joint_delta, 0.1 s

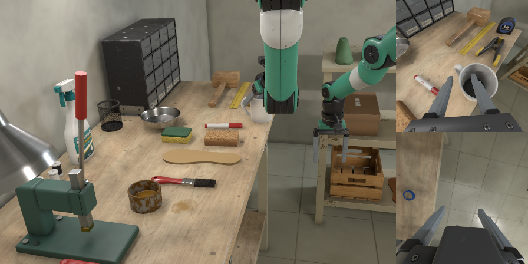R joints -34 43 12 0 -55 34, 335 25 824, 0 0 -100, 0 -100 0, 80. L joints -2 12 89 151 65 42, 473 285 979, 58 41 -70, 58 -82 0, 44. Torso joints 434. Base. Camera -978 226 1558, 89 16 -43, 15 -99 -7

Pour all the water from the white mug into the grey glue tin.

R500500499500501500500 L500500500500500500460 B500500500
